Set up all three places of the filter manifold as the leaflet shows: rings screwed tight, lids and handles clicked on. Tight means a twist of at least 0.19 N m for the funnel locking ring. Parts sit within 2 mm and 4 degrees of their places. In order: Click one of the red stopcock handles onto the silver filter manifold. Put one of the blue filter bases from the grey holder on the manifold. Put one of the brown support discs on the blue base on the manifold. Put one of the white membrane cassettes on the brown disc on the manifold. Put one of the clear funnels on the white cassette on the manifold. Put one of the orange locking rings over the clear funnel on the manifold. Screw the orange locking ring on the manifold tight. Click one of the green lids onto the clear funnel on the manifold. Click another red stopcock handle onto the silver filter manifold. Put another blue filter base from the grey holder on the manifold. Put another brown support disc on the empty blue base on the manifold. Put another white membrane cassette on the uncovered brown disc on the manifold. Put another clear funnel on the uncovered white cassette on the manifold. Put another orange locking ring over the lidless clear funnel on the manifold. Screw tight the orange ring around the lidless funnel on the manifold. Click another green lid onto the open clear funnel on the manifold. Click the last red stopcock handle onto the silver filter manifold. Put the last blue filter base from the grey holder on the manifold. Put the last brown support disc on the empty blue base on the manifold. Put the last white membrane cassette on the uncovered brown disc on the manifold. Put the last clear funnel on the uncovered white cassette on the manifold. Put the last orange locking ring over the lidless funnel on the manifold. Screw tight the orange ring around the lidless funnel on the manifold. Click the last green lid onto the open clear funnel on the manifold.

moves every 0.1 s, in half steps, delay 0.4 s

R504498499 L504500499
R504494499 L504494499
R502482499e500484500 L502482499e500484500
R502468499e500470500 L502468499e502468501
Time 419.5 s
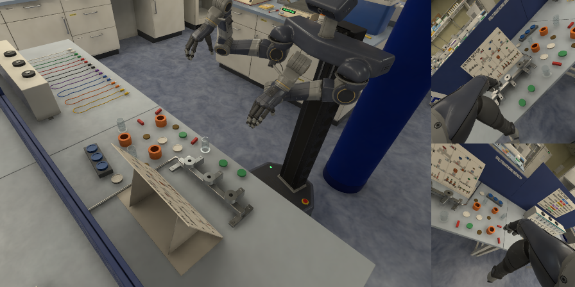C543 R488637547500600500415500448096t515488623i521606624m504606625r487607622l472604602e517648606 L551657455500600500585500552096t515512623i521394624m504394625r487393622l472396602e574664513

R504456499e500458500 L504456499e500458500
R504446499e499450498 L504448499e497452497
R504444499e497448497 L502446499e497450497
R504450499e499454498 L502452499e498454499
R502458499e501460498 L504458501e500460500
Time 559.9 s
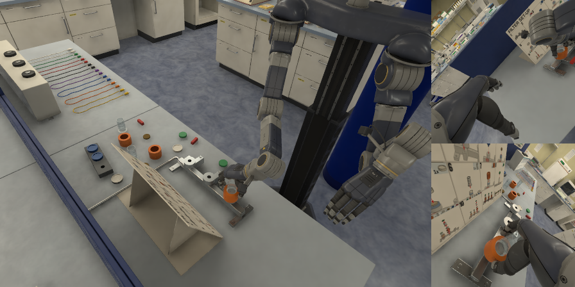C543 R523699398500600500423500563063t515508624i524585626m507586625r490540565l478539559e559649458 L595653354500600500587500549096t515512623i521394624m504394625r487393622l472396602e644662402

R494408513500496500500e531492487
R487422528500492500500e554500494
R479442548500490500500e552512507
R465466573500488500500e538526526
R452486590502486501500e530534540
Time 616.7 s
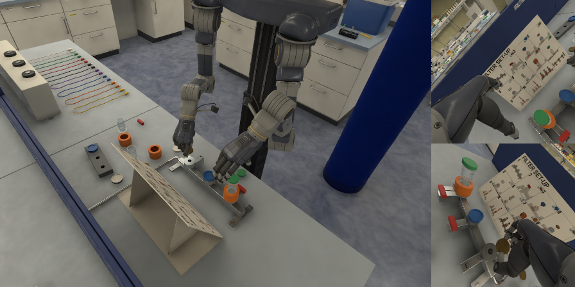C543 R484692436500600500483500401019t517523607i517568608m506545563r490543556l478542551e493669534 L520652383500600500588500548096t515512623i521394624m504394625r487393622l472396602e568662431

R540496464
R520498483498498499500
hold
hold
hold
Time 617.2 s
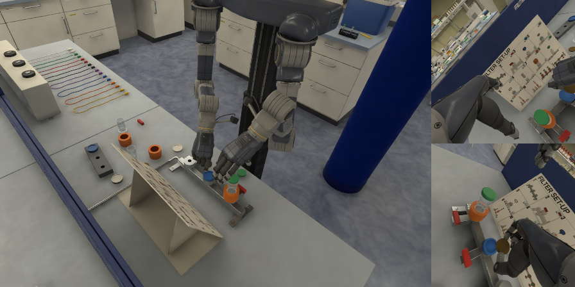C543 R501692420500600500490500401019t517523607i517568608m506545563r490543556l478542551e493667520 L520653383500600500588500548096t515512623i521394624m504394625r487393622l472396602e568662431

hold
hold
hold
R499498504
hold
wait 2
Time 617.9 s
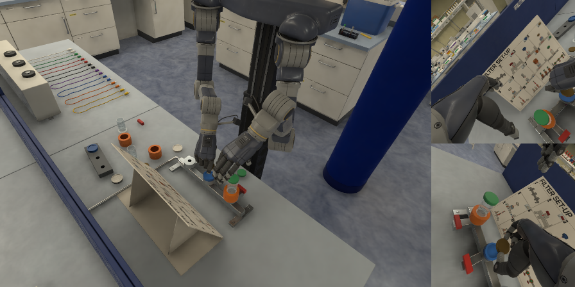C543 R502692419500600500490500400019t517523607i517568608m506545563r490543556l478542551e493667518 L520653383500600500588500548096t515512623i521394624m504394625r487393622l472396602e568662431

R499516504
R495534503
R495548503
R499550502
R501536504
R501518504
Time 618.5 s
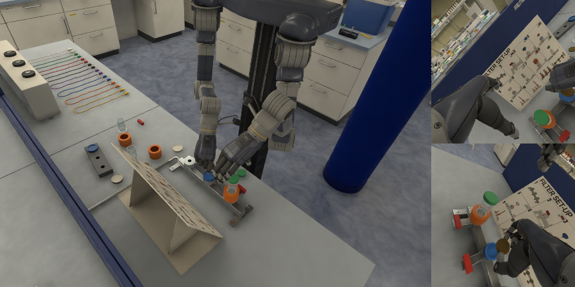C543 R502693419500600500491500400019t517523607i517568608m506545563r490543556l478542551e493667519 L520652383500600500588500548096t515512623i521394624m504394625r487393622l472396602e568662431

R501510502
R501506502
hold
hold
Rt500504498i501495498
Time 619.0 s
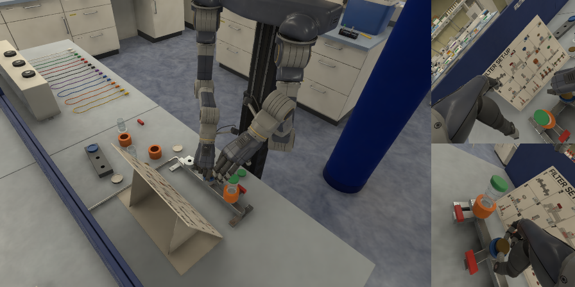C543 R501704419500600500490500400019t517523607i517568608m506545563r490543556l478542551e493668521 L520652383500600500588500548096t515512623i521394624m504394625r487393622l472396602e568662431

Rt500501499i500498499
Rt500499500i500501500
Rt500497500i500502500
Rt500496500i500503500
R499498502t498496500i499504500
Rt499497500i499506500m500499505r500498504l501498504
Rm500499506l500499503
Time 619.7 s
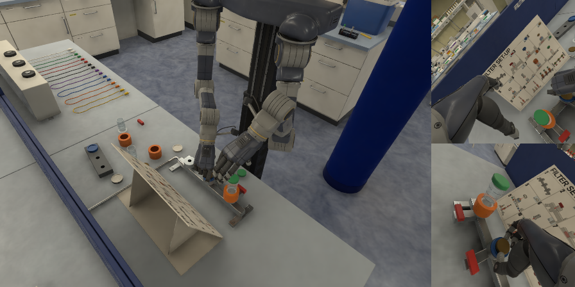C543 R501705419500600500490500400020t517523607i517569608m506545563r490543556l478542551e493668522 L520652383500600500588500548096t515512623i521394624m504394625r487393622l472396602e568662431

Rm500500506r500498506l501498505
Rm500500506l500500503
Rm500500505r500500504l500500503
Rm500500504r500500502l500500502
Rr500500502
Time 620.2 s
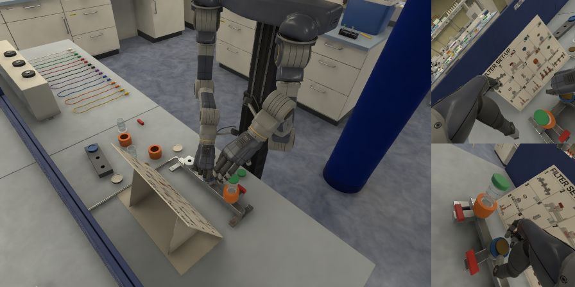C543 R501705419500600500490500400028t516517607i516576608m506544567r490541559l478540554e493668521 L520653383500600500588500548096t515512623i521394624m504394625r487393622l472396602e568662431

R501496504r500500502l501500501
R501492504l501500501
R499476502
R499456502l500499501
R499446502
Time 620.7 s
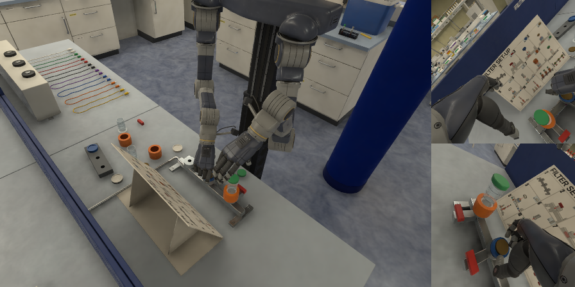C543 R501704419500600500490500400028t516517607i516577608m506544574r490541564l478540558e493668521 L520652383500600500588500548096t515512623i521394624m504394625r487393622l472396602e568662431

R501448502
R501466504
hold
R499498502
hold
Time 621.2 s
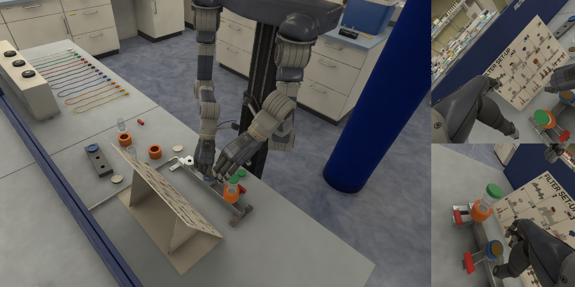C543 R501696419500600500490500400028t516517607i516577608m506544574r490541566l478539559e493667520 L520652383500600500588500548096t515512623i521394624m504394625r487393622l472396602e568662431

hold
Rt501499503i500503505m500500504
Rt502491512i501512514m499503522
Rt501481516i504522516m498525542
Rt498475511i506522509m500549542
Rt499481504i506514502m501556526
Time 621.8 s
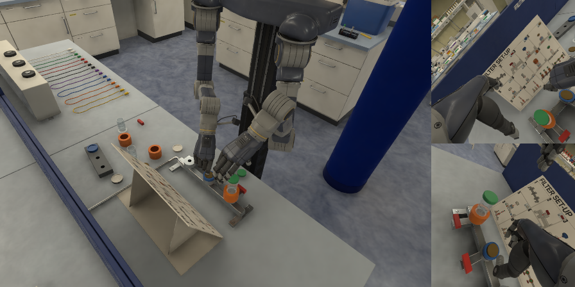C543 R501692419500600500490500400029t516517608i516578610m506544575r490541566l478539560e493667518 L520652383500600500588500548096t515512623i521394624m504394625r487393622l472396602e568662431

Rt499490500i504506499m502535507
Rt499496499m501517500
hold
hold
hold
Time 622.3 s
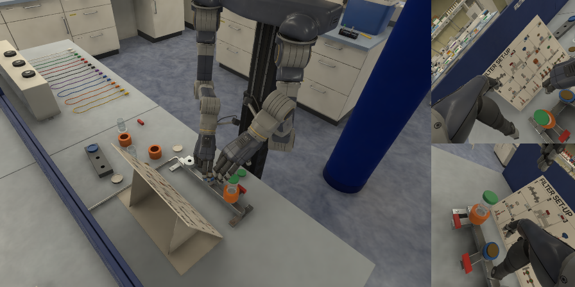C543 R501692419500600500490500400096t516490624i522606624m506596626r490541566l478539560e493667518 L520652383500600500588500548096t515512623i521394624m504394625r487393622l472396602e568662431

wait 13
R486498519500504500500t500514501i500493500m500491500
R470498537500510500500t500518501i500489500m500487500
R450500560500516500500t500516501i500489500m500487500
R433500576500520500500t500507500i501490499m500488500
R425500582500522500500t500504500i501495500m500495500
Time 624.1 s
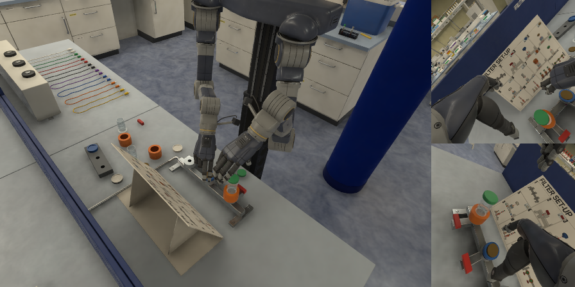C543 R501692419500600500490500400096t515488623i523603625m506606625r490541566l478539560e493667518 L520652383500600500588500548096t515512623i521394624m504394625r487393622l472396602e568662431

R422498579500522500500t500501500i501500500m500499500
R420500572502522501500t500506500i500498500m500498500
R416500564502524501500t500501500
R410500556500524500500t500505500i499496500m500497500
R402500546500522500500t500498500i500499500m500499500
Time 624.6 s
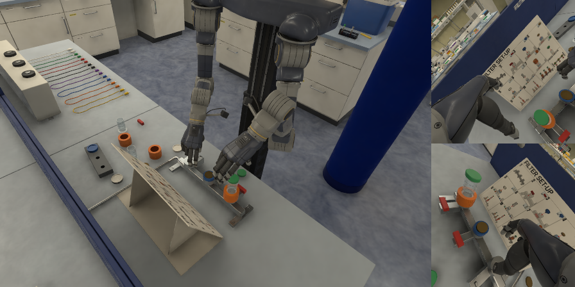C543 R487692435500600500475500403066t515507624i524587625m506588625r490541566l478539560e493669533 L520652384500600500588500548096t515512623i521394624m504394625r487393622l472396602e568662431

R398500527502522501500
R395498510502522501500
R396500491499518502500
R399500475499514502500
R403500462
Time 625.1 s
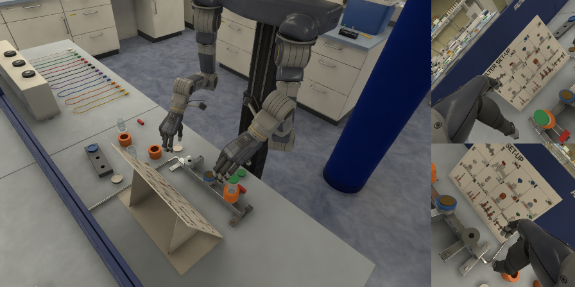C543 R459692452501600500453500412060t515510624i524585625m506586625r490541566l478539560e496669542 L520652384500600500588500548096t515512623i521394624m504394625r487393622l472396602e568662431

R406502452
R410506445
R414510440
R419518438
R424526441
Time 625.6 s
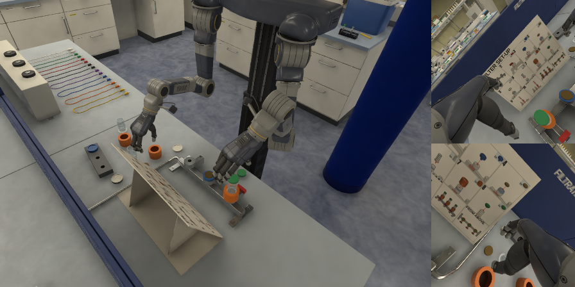C543 R433692447500600500442500418062t515508624i524585625m506586625r490541566l478539560e490669528 L519652383500600500588500548096t515512623i521394624m504394625r487393622l472396602e568662431

R444532456
R470534474
R490522491
hold
R502500501
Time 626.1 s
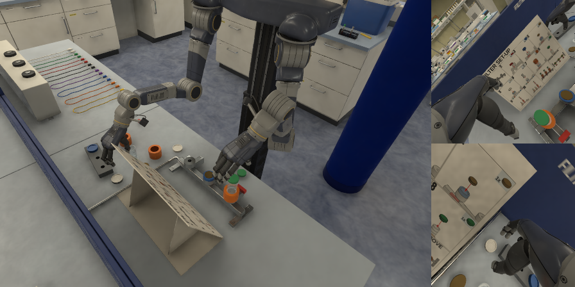C543 R408698430501600501442501418062t515508624i524585625m506586625r490541566l478539560e474659506 L519652383500600500588500548096t515512623i521394624m504394625r487393622l472396602e568662431

R502500501
R502502501
R500516500
R498534499
R499548502
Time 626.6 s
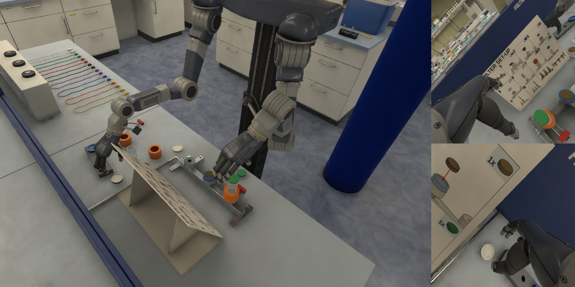C543 R405702427500600500442500418062t515508624i524585625m506586625r490541566l478539560e473658505 L520652384500600500588500548096t515512623i521394624m504394625r487393622l472396602e568662431

R501556502
R501560502
R501556502
R501538504
R501520504
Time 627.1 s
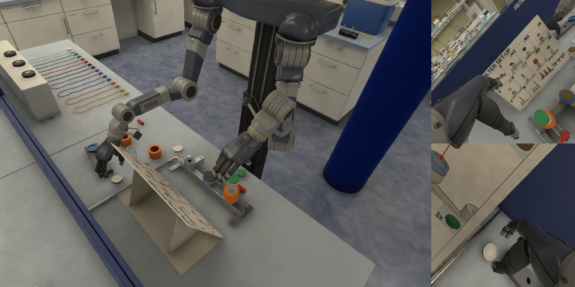C543 R405709427500600500442500418062t515508624i524585625m506586625r490541566l478539560e472658505 L519652383500600500588500548096t515512623i521394624m504394625r487393622l472396602e568662431

R501508502
hold
hold
hold
hold
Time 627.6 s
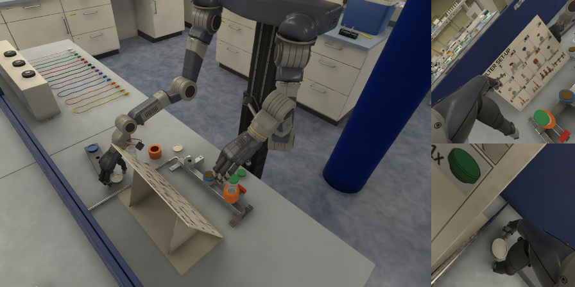C543 R405721427500600500442500418062t515508624i524585625m506586625r490541566l478539560e471658505 L519652383500600500588500548096t515512623i521394624m504394625r487393622l472396602e568662431

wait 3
Rt500509500i500491500m500492500
Rt500513500i500487500m500488500
Rt500512500i500488500m500488500
Rt500510500m500489500
Rt500501500i499499500m500501500
Rt501507499i499497499m500499499r500500498l501501498
Rt501513497i499495499m500497498r500500497
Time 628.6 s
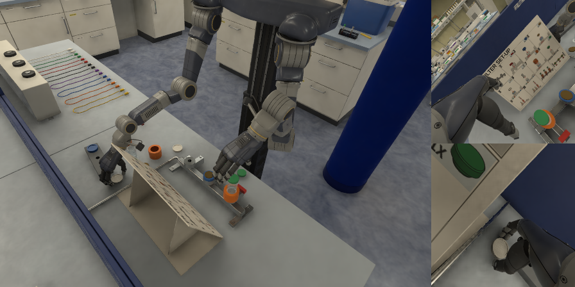C543 R405722427500600500442500418048t515515624i524577625m506579625r490541566l478539560e471658505 L520652383500600500588500548096t515512623i521394624m504394625r487393622l472396602e568662431

Rt501513498i499494499m500495499l501501497
Rt501514497i499491498m500493498r500500497
Ri499491499r500500497l500500498
Rl500500498
Rt500514498r500500497l500500498
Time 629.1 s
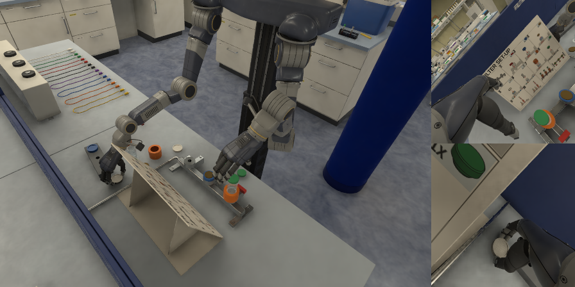C543 R405722427500600500442500418042t515518624i524575625m506575625r490541564l479539558e471658505 L520652384500600500588500548096t515512623i521394624m504394625r487393622l472396602e568662431

hold
Rr500501497l500501498
R503488503
R505468504500498500500
R513442512500492500500r500501498l500501498e515508507
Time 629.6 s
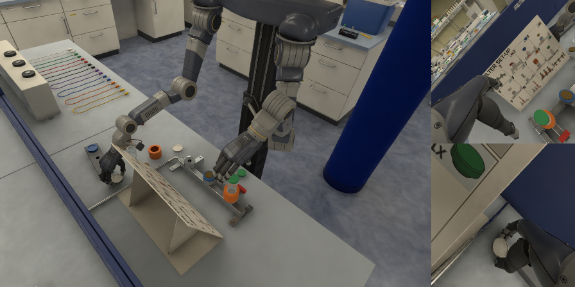C543 R405722427500600500442500418041t515519624i524574626m506574625r490541559l479540554e471658505 L520652384500600500588500548096t515512623i521394624m504394625r487393622l472396602e568662431

R528420525500486500500
R547418539500484500500
R564430551501484498500
R574444558501484498500
R580454560501482498500
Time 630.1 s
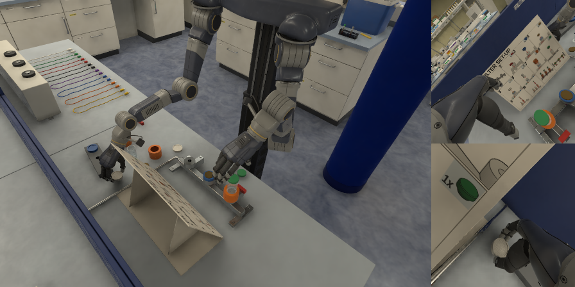C543 R406715428500600500444500417041t515519624i524574626m506574625r490542557l478541552e474659506 L519653383500600500588500548096t515512623i521394624m504394625r487393622l472396602e568662431

R584460559501482498500
R588466554501482498500
R594472548501482498500
R601476539501482498500
R604478528501484498500
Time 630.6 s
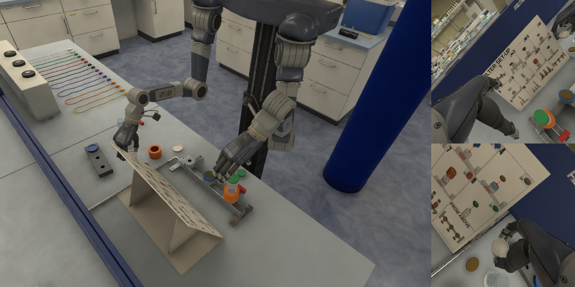C543 R426696443499600500459499409040t515519624i524574626m506574625r490542556l478542551e487668523 L520652384500600500588500548096t515512623i521394624m504394625r487393622l472396602e568662431

R607482512501484498500
R607486493501482498500
R602488473501482498500
R598490459501482498500
R594492447500484500500
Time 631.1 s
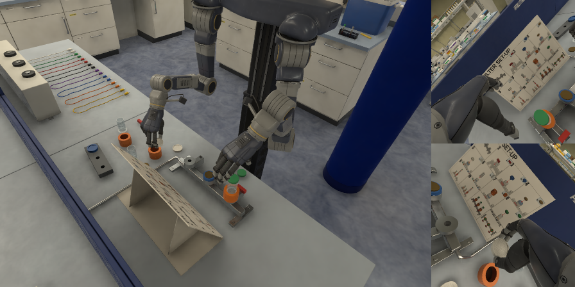C543 R453689453499600500474499403040t515519624i524574626m506574625r490542556l478542551e496669539 L520652384500600500588500548096t515512623i521394624m504394625r487393622l472396602e568662431

R588494439500484500500
R582494431500482500500
R578496428500482500500
R577498425499484498500
R566498434499486498500t502515497m500494499r500501500
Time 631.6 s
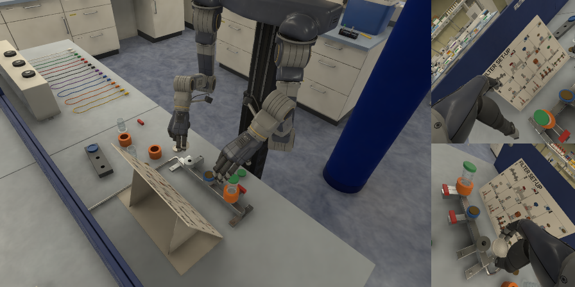C543 R477686444500600500489500401040t515519624i524574626m506574625r490542556l478542551e494669537 L519652383500600500588500548096t515512623i521394624m504394625r487393622l472396602e568662431

R549496450498488499500
R530496469
R512498489498498499500
hold
hold
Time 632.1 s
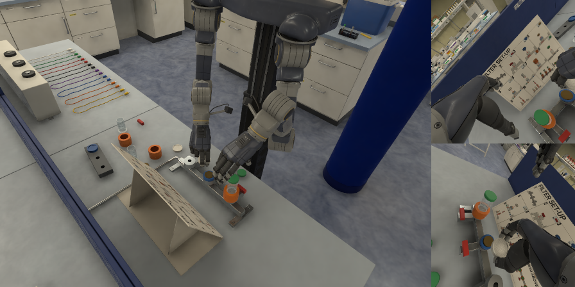C543 R499686424500600501505501400040t515519624i524574626m506574625r490542556l478542551e491667519 L520653383500600500588500548096t515512623i521394624m504394625r487393622l472396602e568662431

hold
hold
hold
hold
hold
